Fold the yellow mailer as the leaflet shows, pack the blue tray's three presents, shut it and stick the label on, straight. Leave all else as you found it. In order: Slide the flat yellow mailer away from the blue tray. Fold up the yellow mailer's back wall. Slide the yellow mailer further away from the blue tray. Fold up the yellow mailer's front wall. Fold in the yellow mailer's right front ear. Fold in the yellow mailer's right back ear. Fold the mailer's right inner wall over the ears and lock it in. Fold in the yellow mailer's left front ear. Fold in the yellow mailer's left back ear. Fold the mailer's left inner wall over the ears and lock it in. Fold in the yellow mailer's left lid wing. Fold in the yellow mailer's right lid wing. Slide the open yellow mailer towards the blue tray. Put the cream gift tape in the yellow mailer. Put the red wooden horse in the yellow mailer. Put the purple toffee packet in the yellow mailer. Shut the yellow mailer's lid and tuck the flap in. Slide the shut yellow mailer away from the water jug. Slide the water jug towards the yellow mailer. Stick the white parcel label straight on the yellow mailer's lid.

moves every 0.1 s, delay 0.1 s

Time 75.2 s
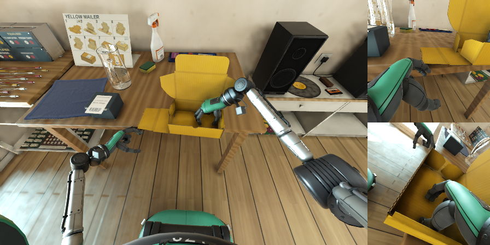C552 R524623344497600493401498514047t514516624i524577625m507579625r490540566l478539559e580581271 L446634328571567521505525403069t515495624i523411625m506411625r490459566l478461559e440603216 E503543

Rm500500501
L495500501
Rm500499501 L475497504500503500500e464497505
L458489508499505500500e444493510
Rm500497500 L465469508499504500500e453492508
Rt503499500 L489453510499502503500
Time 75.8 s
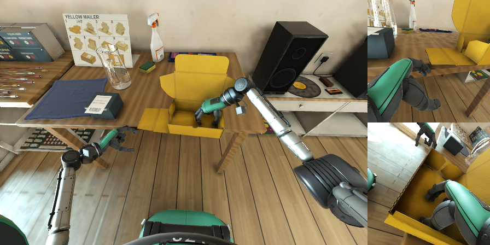C552 R524623344497600493401498514046t514517625i524577625m506579626r490540566l478539559e580581271 L437632329572568518501524403068t515495624i523411625m507413625r490459566l478461559e427602218 E503543

L516459523495503514500m500495500
L532475537491503524500m500499500
Rm500497500 L537486545489503528500
Rm500496500 L537489546489503529500e495492568
L537491547489503530500e506488576
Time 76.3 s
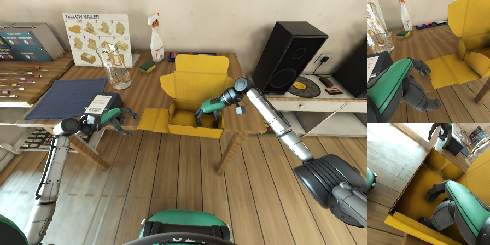C552 R524623344497600493401498514047t514516624i524577625m506579625r490540566l478539559e580581271 L442617341551586506491512401069t515495624i523411625m507411625r490459566l478461559e415598233 E503543

Rt504500501 L536494547491503531500
Rm500496501 L528504547496502532500
L520513542500502529500
Rm500495500 L511520526501501518500
L504520509501501507500
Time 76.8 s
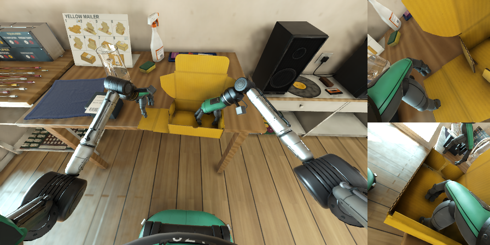C552 R524623344497600493401498514047t515516625i524577625m507578626r490540566l478539559e580581270 L456617364500600493486493401069t515495624i523411625m507411625r490459566l478461559e422590267 E503543

Rt504500500m499495500 L500514497
L499506492501500500500
L498502487500497500500
L497502483500495500500
L497502481500494500500i501502500
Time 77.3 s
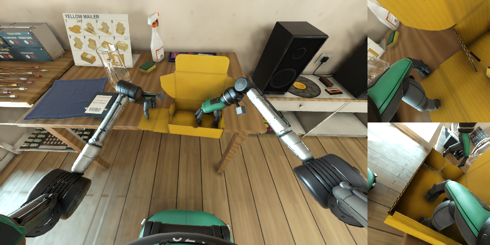C552 R524623344497600493401498514046t514516624i524577625m506577625r490540566l478539559e580581271 L456622363494600494487493401069t515495624i523410625m507411625r490459566l478461559e423591266 E503543

L496501480500494498500
Rt505501501 L489493476502495491500m500503500
Rm500499500 L481486471505497483500i500502500m500504500
Rm500501500 L474489464509498477500
L471497459511498473500i499500500m500501500
